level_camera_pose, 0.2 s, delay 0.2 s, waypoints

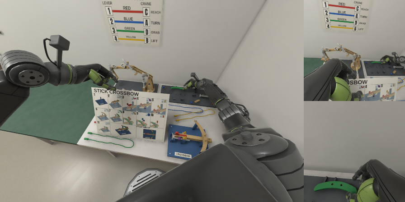R 283 583 672, -53 82 22, 38 0 93, 19, tips 15 23 124, 15 70 126, 6 44 74, -10 40 66, -21 39 60. L -153 263 322, 66 75 4, 7 -1 -100, 19, tips 15 -23 124, 15 -71 126, 6 -43 74, -10 -40 66, -21 -39 60. Base. Head -24 49. Camera 627, 0 75 66, 100 0 0
R571646418447582522538500593019t500500500i500500500m500500500r500500500l500500500 L462566330566575504507499400019t500500500i500500500m500500500r500500500l500500500 B500500500 E500500

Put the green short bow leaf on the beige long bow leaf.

R567649419447582523538499592017t500501500i500499500m500500499r500500501 L462566330567574505508499400019t501500500l499500499 B500500501
